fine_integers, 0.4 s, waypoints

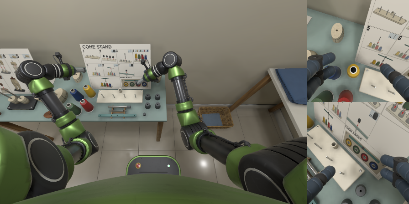R 587 70 950, 41 49 -77, 77 -64 0, 69, tips 0 -44 145, 12 43 146, -12 43 146. L 574 422 1008, 58 14 -80, 24 -97 0, 69, tips 0 44 145, 12 -43 147, -12 -42 146. Base. Camera 97 -1 1595, 46 0 -89, 1 -100 0
58691,6965,95002,-24591,-11523,-8826,6950,0,-4404,14502,1151,4258,14625,-1152,4253,14615,57363,42180,100814,-28954,-3542,-9545,6913,0,4373,14527,1151,-4250,14667,-1152,-4249,14641,0,0,0

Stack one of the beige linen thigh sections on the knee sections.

58691,7003,94997,-24613,-11539,-8816,7004,0,-4430,14503,1151,4293,14626,-1152,4289,14616,57364,42221,100791,-28983,-3553,-9543,6972,0,4400,14527,1151,-4304,14668,-1152,-4303,14643,-3,-2533,4
